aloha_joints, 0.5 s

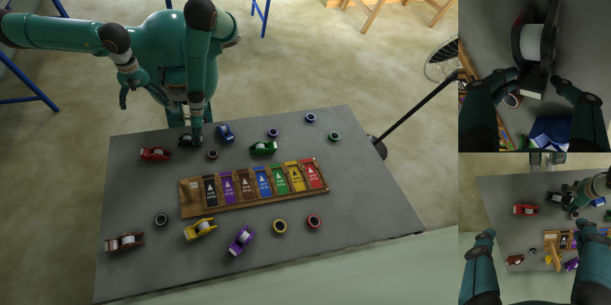R joints 134 67 -87 114 127 -89 -17, 353 -122 321, 0 0 -100, 0 100 0, 126, tips 0 -75 146, 12 74 147, -12 74 147. L joints 149 11 -142 131 37 -21 161, 344 39 35, 31 -8 -95, -92 24 -32, 51, tips 0 35 145, 12 -34 146, -12 -34 146. Torso joints 471. Base. Camera 915 56 879, -49 12 -87, 19 98 3
[2.592, 0.198, -2.481, 2.287, 0.649, -0.369, 2.802, 0.41, 0.000, 0.035, 0.145, 0.012, -0.034, 0.146, -0.012, -0.034, 0.146, 2.334, 1.162, -1.524, 1.985, 2.210, -1.562, -0.290, 1.00, 0.000, -0.075, 0.146, 0.012, 0.074, 0.147, -0.012, 0.074, 0.147, 0.471, 0.000, 0.000, 0.000]

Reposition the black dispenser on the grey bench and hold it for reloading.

[2.371, 0.575, -2.482, 2.248, 0.480, -0.178, 2.614, 0.43, 0.000, 0.036, 0.145, 0.012, -0.035, 0.146, -0.012, -0.035, 0.146, 2.326, 1.159, -1.528, 1.984, 2.208, -1.558, -0.293, 1.00, 0.000, -0.075, 0.146, 0.012, 0.074, 0.147, -0.012, 0.074, 0.147, 0.472, 0.000, 0.000, 0.000]
